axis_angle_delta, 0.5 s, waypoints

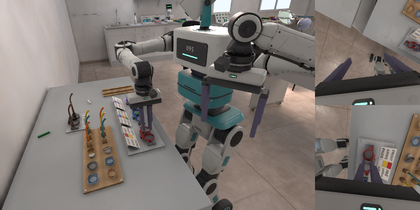R 414 46 55, 0 0 -100, 98 -22 -1, 19. L 320 370 219, 0 0 -100, 38 -93 0, 128. Base. Camera 719 649 534, -45 -75 -48, -85 53 -3

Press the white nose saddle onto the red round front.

right position: 0.0 -0.2 -0.6; rotation: 0.91 -0.02 0.41 0.2; gripper: 0.0
left position: 0.0 0.0 0.0
base: 0.0 0.0 0.0
